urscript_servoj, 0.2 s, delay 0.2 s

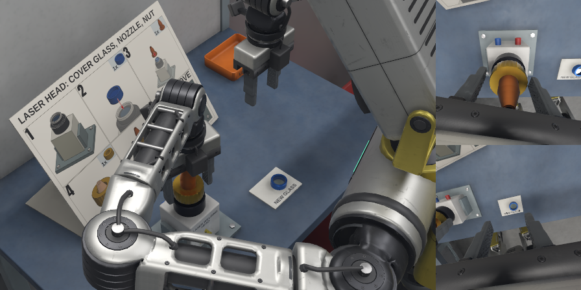R joints 119 46 -95 120 -65 93 -91, 342 -149 241, 0 0 -100, -26 -97 0, 53. L joints 98 25 -93 106 97 -89 52, 391 47 147, 0 0 -100, -48 -88 0, 70. Torso joints 417. Base. Camera 2 673 1039, 32 -61 -73, -89 -46 0
servoj([2.0695, 0.7946, -1.6658, 2.0951, -1.1407, 1.6256, -1.5876]) # right
rq_move(133) # right
servoj([1.7136, 0.4316, -1.6182, 1.8458, 1.7009, -1.5459, 0.9048]) # left
rq_move(93) # left
set_torso([0.417])
set_base([0.000, 0.000, 0.0000])

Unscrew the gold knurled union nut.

servoj([2.0682, 0.7950, -1.6669, 2.0967, -1.1427, 1.6240, -1.5871]) # right
servoj([1.6800, 0.4311, -1.5861, 1.8446, 1.6772, -1.5729, 0.0099]) # left
set_torso([0.418])
